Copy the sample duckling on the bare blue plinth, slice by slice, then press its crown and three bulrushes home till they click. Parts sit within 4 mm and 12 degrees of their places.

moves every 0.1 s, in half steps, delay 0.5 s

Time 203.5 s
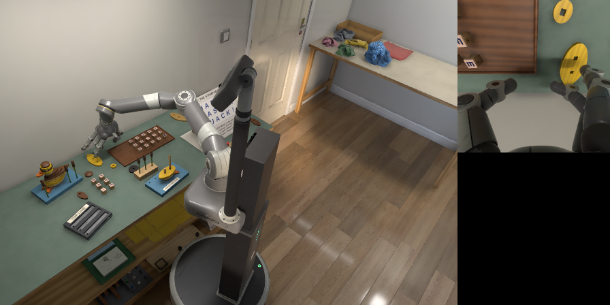C542 R364825616484598515430500429058t500458666i530591678m500540668r470624657e472741606

R487524507501486501500
R492522506501488501500
R496526502e496524502
R499530499
R500520500
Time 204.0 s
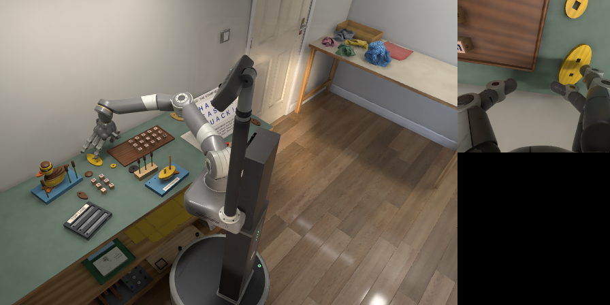C542 R360829617483598512443500418058t500458666i530591678m500540668r470624657e469744605

Ri500496501
Ri500494502
Ri500492503
R499508501i500489504
R493510516i500487505
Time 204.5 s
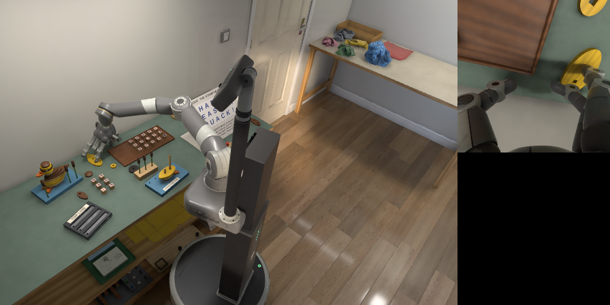C542 R358835618481598511449499414058t500458666i530593677m500540668r470624657e468749605

R485510530i500487505
R481510540
R481510543
R483510541
R484510540
